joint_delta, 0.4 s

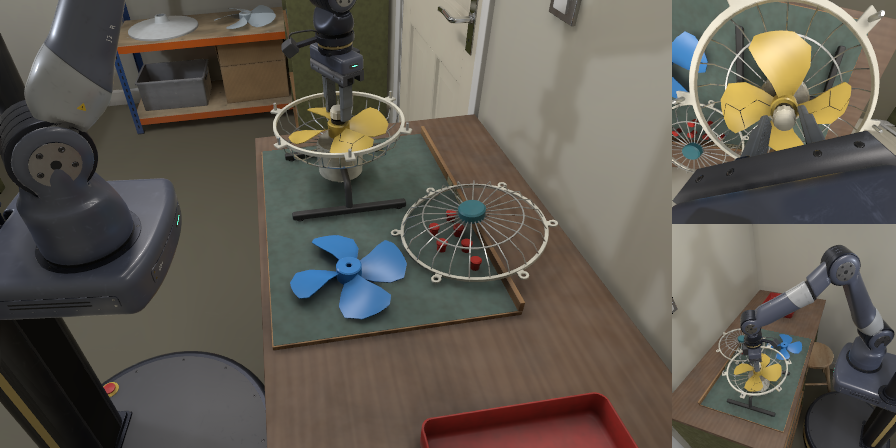R joints -34 41 76 0 63 1, 477 280 1002, 0 0 -100, -55 84 0, 41. Torso joints 553. Base. Camera 474 -633 1465, -1 77 -64, 100 -2 -4

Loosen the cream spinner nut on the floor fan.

R502499501504497986500
